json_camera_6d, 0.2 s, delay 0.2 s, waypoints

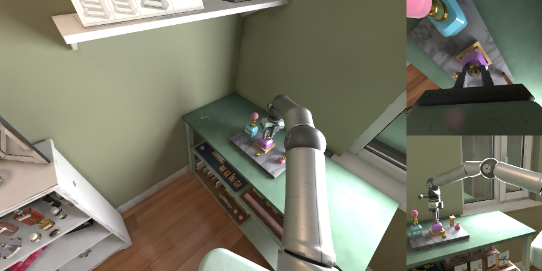R 358 4 942, 0 69 72, 99 -9 9, 29. Base. Camera 795, 0 -69 -72
{"arm": {"position": [0.358, 0.004, 0.942], "rotation": [-0.127, -0.714, 0.688, 0.992, -0.091, 0.089], "gripper": 0.029}, "base": [0.000, 0.000, 0.000]}

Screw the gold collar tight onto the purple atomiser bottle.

{"arm": {"position": [0.358, 0.004, 0.943], "rotation": [0.684, -0.526, 0.506, 0.730, 0.492, -0.474], "gripper": 0.023}, "base": [0.000, 0.000, 0.000]}
